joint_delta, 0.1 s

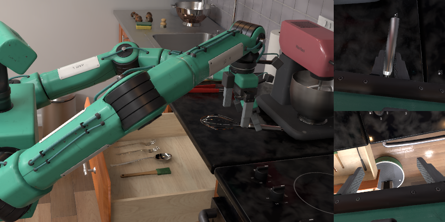R joints 135 18 -124 60 134 -98 32, 671 -174 1138, 0 0 -100, 0 -100 0, 110. L joints 110 1 -117 39 115 -65 19, 863 30 969, 43 -12 -90, -27 -96 0, 19. Torso joints 456. Camera 190 -1116 1649, 26 86 -45, 96 -26 6

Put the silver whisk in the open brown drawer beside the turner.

R501500500501500500501500 L523519475555514522516481
